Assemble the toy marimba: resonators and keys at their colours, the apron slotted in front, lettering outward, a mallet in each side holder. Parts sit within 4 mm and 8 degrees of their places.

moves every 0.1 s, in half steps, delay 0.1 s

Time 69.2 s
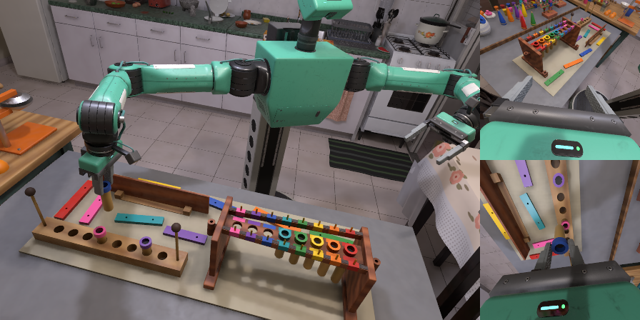C537 R427640395487599503477499403033e418602483 L649614432424559471465500594110e731596531

R606474493
R606474493e523492448 Le499500499
R606474490
R606474490
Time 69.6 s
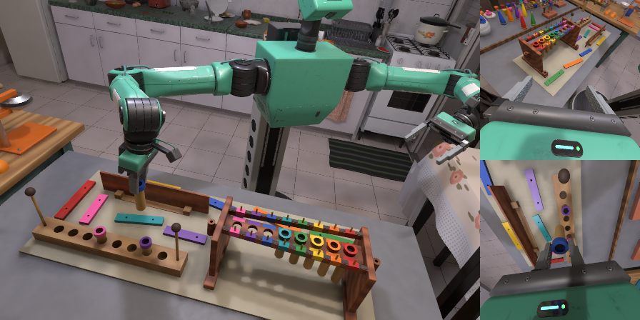C537 R451634392486599503477499403033e422602474 L649614432424559471465500594110e731596531

R607478491
R607478491
R606480490e544486435
R606482490
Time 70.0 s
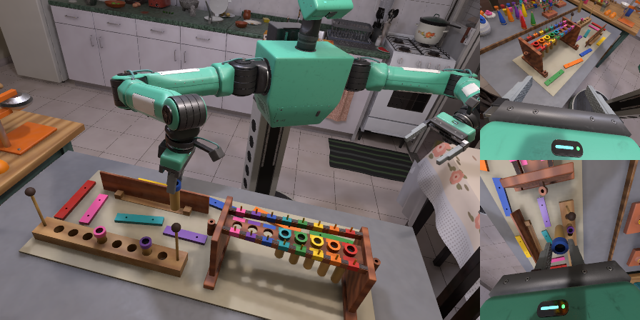C537 R474629390487599503477500403033e429600460 L649614432424559471465500594110e731596531

R607480491
R607486491e555474439
R607490491e556452446
R607492491e562446448
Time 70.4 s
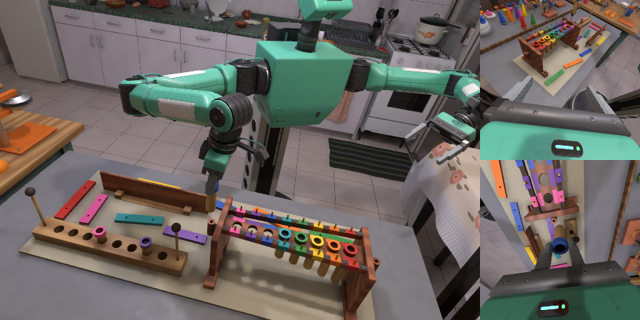C537 R498626387487599503477500403033e440596446 L649614432424559471465500594110e731596531

R607498491e571462445
R606510490e573480445
R600524490
R582542493
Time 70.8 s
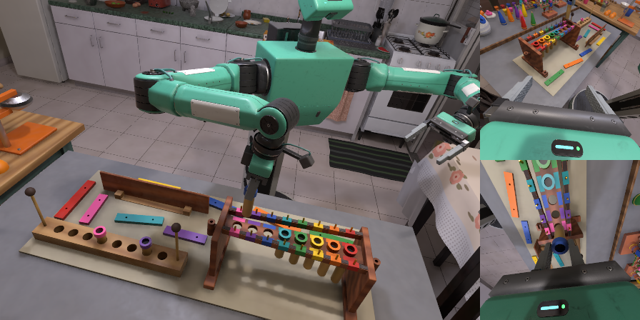C537 R522626384486599503477500403033e455587435 L649614432424559471465501594110e731596531

R558554495
R531548498
R509534502
R500516503
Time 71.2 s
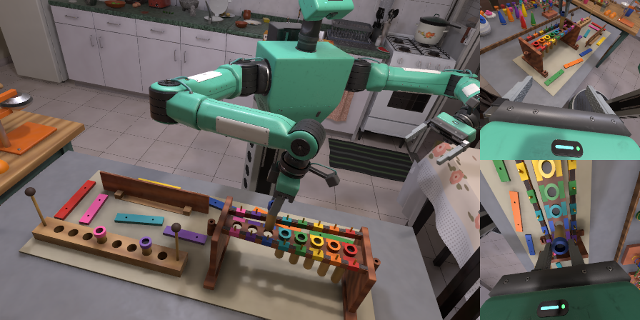C537 R536637382486599503477500403033e464590428 L649614432424559471465500594110e731596531

hold
R499498501
hold
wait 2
R496498502
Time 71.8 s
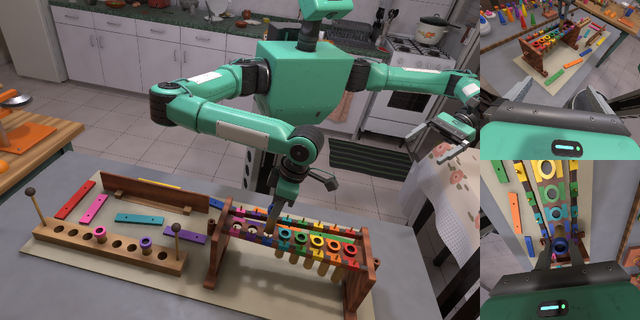C537 R536639382487599503477500403033e464591428 L649614432424559471465500594110e731596531

hold
hold
hold
R499504501501500499500
R499514501
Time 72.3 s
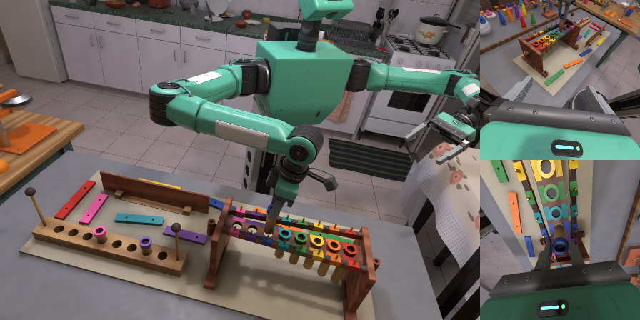C537 R536639382487599503477500403033e464591429 L649614432424559471465500594110e731596531

R499532501
R497550503
R497566503
R500572503
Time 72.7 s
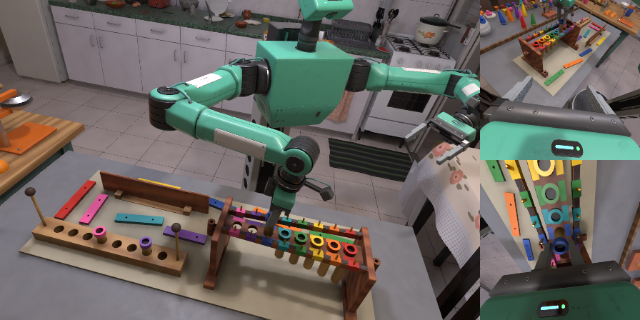C537 R536648382487599503477500403033e463595428 L649614432424559471465500594110e731596531

R499556501
R499532501
R500514503
hold
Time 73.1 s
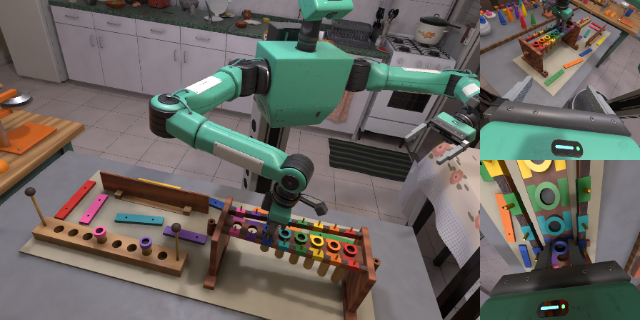C537 R536659382487599503477500403033e463600428 L649614432424559471465500594110e731596531

hold
hold
R499498501501500499510
R499498501500500500505
hold
